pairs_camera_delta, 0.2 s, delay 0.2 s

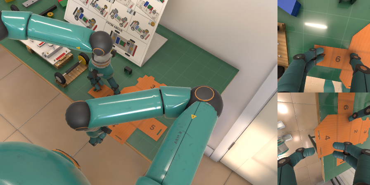R -94 114 912, 21 24 95, 59 -81 8, 40, tips 0 -29 130, 12 28 131, -12 28 131. L -135 -25 1026, -10 51 85, 84 51 -20, 68, tips 0 77 145, 12 -8 146, -12 -8 146. Base. Camera 869, 5 -55 -84

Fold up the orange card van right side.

R: position x=-2 y=+5 z=+1 rotation rx=+0.4 ry=+0.2 rz=-0.1 grip=+1 thumb thumb_x=+0 thumb_y=+0 thumb_z=-1 index index_x=+0 index_y=+1 index_z=+0 middle middle_x=+0 middle_y=+1 middle_z=+0 | L: position x=-4 y=+5 z=-1 rotation rx=+0.0 ry=-0.5 rz=+0.6 grip=-2 thumb thumb_x=+0 thumb_y=-2 thumb_z=+1 index index_x=+0 index_y=+0 index_z=+1 middle middle_x=+0 middle_y=+0 middle_z=+1
